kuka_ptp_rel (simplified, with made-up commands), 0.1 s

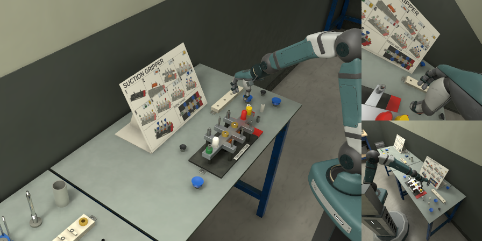R joints 77 18 114 10 -4, 200 -530 975, -3 -4 -100, 28 -96 3, 42, tips 15 18 124, 24 75 125, 6 75 125. Torso joints 593. Base. Camera 898 680 1906, -27 -74 -62, -95 31 5

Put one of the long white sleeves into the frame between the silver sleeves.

PTP_REL {A1 1.74, A2 2.13, A3 -1.46, A4 -0.60, A5 -1.12}
GRIP(42.3)
